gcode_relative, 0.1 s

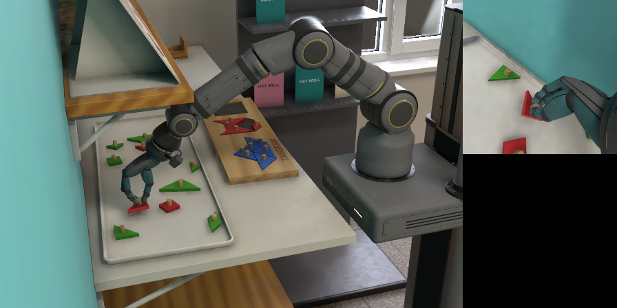R 640 -53 45, 0 0 -100, 96 -26 0, 6, tips 13 31 104, 20 48 105, 5 50 105. Base. Camera 740 1153 736, -23 -87 -44, -96 27 -3

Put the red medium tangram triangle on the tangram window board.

G91 G1 X-7.0 Y-15.1 Z5.7 A0.1 B0.2 C2.9 S1.6
